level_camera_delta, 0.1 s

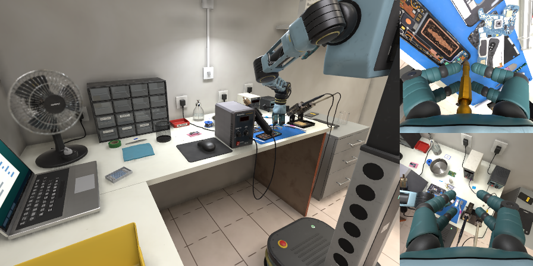R 574 46 1217, -51 77 39, 62 0 79, 35, tips 19 -26 131, 19 26 131, -19 26 131, -19 -26 131. L 438 426 1100, -1 100 1, 21 0 98, 13, tips 19 14 109, 19 -15 110, -19 -14 109, -19 14 109. Base. Camera 1214, -1 39 92, 100 2 0

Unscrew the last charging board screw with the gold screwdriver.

R500500500500500500499t500500500i500500500m500500500r500499500 L494502490499571499499i500500500m500500500r500500500 B500500500
